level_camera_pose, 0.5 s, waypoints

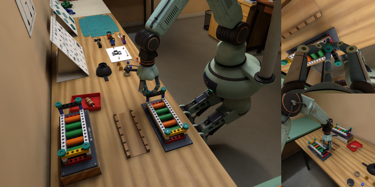R 16 579 717, 0 100 0, 61 0 79, 21, tips 0 -18 146, 16 10 146, -16 9 146. Base. Camera 683, -2 64 77, 100 3 0
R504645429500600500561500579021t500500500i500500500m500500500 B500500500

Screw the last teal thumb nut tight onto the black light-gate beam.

R504645429500600500474500597035t500494501i506503500m494503500
